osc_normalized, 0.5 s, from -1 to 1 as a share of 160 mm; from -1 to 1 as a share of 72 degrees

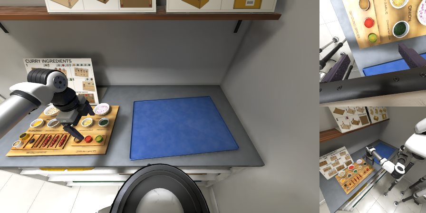R 522 315 174, 0 0 -100, 100 2 0, 110. Base. Head 0 48. Camera 249 0 591, 67 0 -74, 0 -100 0

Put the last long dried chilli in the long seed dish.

[0.007, -0.359, -0.055, 0.000, 0.000, 0.000, -0.99, 0.000, 0.000, 0.000, 0.000, 0.000]
